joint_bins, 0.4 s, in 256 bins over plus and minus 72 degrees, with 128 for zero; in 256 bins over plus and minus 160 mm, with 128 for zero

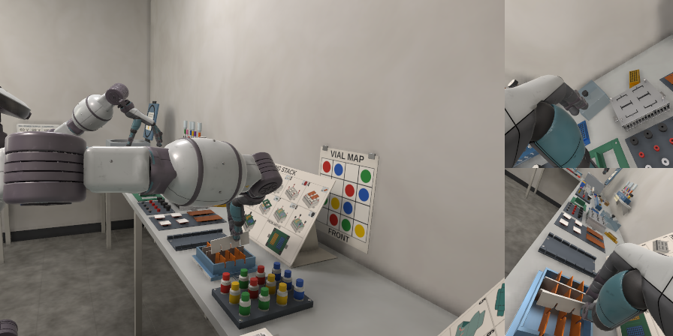R joints -18 114 47 79 149 -69 -79, 752 -475 109, 7 13 -99, 26 96 14, 0, tips 22 50 153, 25 67 155, 9 56 79. L joints 125 62 -53 110 75 -98 41, 716 339 288, 0 0 -100, -100 0 0, 119, tips 22 14 152, 30 -130 154, 6 -130 154. Torso joints 283. Base. Camera 268 -1270 458, 55 82 -16, 84 -55 5

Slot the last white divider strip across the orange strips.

126 129 127 126 128 128 129 0 128 128 128 128 128 128 128 128 128 128 128 128 128 128 128 128 255 128 128 128 128 128 128 128 128 128 128 128 128 128
